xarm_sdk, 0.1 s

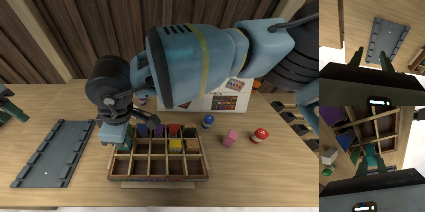R 379 115 102, 0 17 -98, -100 1 0, 25. L 424 439 147, 0 -1 -100, 0 -100 1, 48. Base. Head 0 47. Camera 215 0 423, 68 0 -73, 0 -100 0
right.set_servo_cartesian([378.7, 115.5, 101.7, -179.8, 10.0, -90.6])
right.set_gripper_position(196)
left.set_servo_cartesian([424.2, 438.8, 146.6, 179.5, 0.1, 0.0])
left.set_gripper_position(373)
base.move(0.0, 0.0, 0.0)
head.move(-0.1, 47.1)

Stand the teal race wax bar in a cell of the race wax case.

right.set_servo_cartesian([378.7, 115.5, 78.6, -179.8, 10.0, -90.6])
right.set_gripper_position(167)
